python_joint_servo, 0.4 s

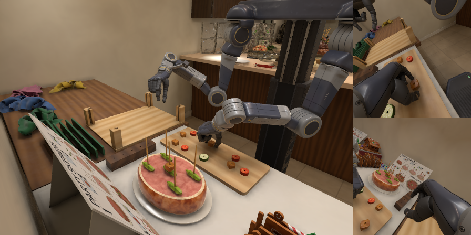R joints 37 17 16 103 61 -100 -48, 440 -329 184, 32 38 -87, 84 30 44, 21, tips 15 22 125, 15 72 125, 7 43 74, -10 40 66, -22 39 59. L joints -33 23 4 78 36 -89 -51, 361 -101 30, -22 -1 -97, -4 100 0, 21, tips 15 -22 124, 15 -72 125, 7 -43 74, -10 -40 66, -21 -39 60. Torso joints 619. Base. Camera 965 328 489, -62 -66 -43, -73 68 1
right.servo_j([0.643, 0.294, 0.277, 1.803, 1.066, -1.740, -0.837])
right.gripper.move(0.021)
right.move_thumb(0.015, 0.022, 0.125)
right.move_index(0.015, 0.072, 0.125)
right.move_middle(0.007, 0.043, 0.074)
right.move_ring(-0.010, 0.040, 0.066)
right.move_little(-0.022, 0.039, 0.059)
left.servo_j([-0.571, 0.393, 0.065, 1.362, 0.627, -1.556, -0.894])
left.gripper.move(0.021)
left.move_thumb(0.015, -0.022, 0.124)
left.move_index(0.015, -0.072, 0.125)
left.move_middle(0.007, -0.043, 0.074)
left.move_ring(-0.010, -0.040, 0.066)
left.move_little(-0.021, -0.039, 0.060)
torso.move(0.619)
base.move(0.000, 0.000, 0.000)

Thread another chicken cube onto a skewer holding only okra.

right.move_index(0.015, 0.071, 0.125)
right.move_middle(0.006, 0.043, 0.074)
right.move_ring(-0.010, 0.041, 0.066)
right.move_little(-0.021, 0.039, 0.059)
left.servo_j([-0.572, 0.391, 0.065, 1.366, 0.625, -1.554, -0.891])
left.gripper.move(0.015)
left.move_thumb(0.015, -0.026, 0.124)
left.move_index(0.015, -0.068, 0.125)
left.move_middle(0.007, -0.043, 0.075)
left.move_ring(-0.010, -0.040, 0.067)
